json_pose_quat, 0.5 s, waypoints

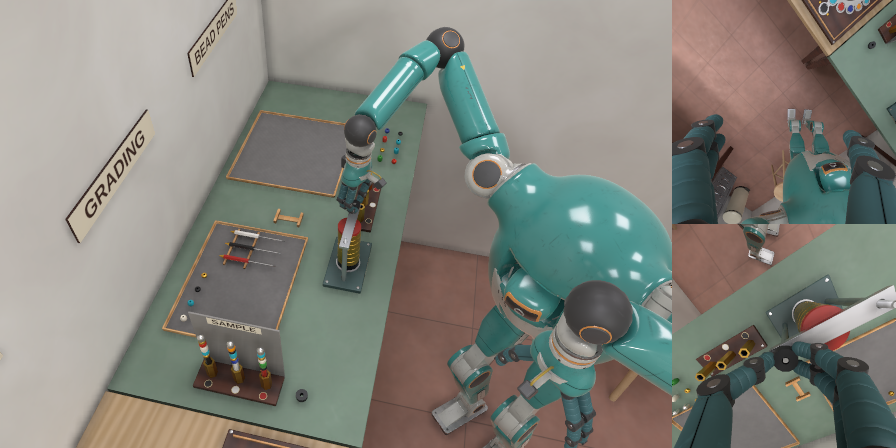R 293 -444 191, 0 -1 -100, 95 30 0, 17, tips 0 -18 145, 12 17 146, -12 17 146. L 430 218 445, 0 0 -100, 0 -100 0, 126, tips 0 75 145, 12 -74 147, -12 -74 147. Base. Camera 877 341 1222, -37 -55 -75, -84 54 2
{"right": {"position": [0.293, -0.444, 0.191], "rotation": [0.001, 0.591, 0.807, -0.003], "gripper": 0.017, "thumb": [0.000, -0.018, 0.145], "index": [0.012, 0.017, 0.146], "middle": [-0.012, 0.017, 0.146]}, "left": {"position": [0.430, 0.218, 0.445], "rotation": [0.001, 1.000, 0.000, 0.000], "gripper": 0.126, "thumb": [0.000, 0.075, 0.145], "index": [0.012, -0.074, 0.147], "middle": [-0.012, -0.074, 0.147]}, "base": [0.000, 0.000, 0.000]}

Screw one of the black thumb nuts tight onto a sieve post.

{"right": {"position": [0.295, -0.443, 0.190], "rotation": [0.001, 0.926, 0.378, -0.001], "gripper": 0.003, "thumb": [0.000, -0.007, 0.141], "index": [0.012, 0.008, 0.143], "middle": [-0.012, 0.009, 0.143]}, "left": {"position": [0.431, 0.218, 0.444], "rotation": [0.000, 1.000, 0.000, 0.000]}}
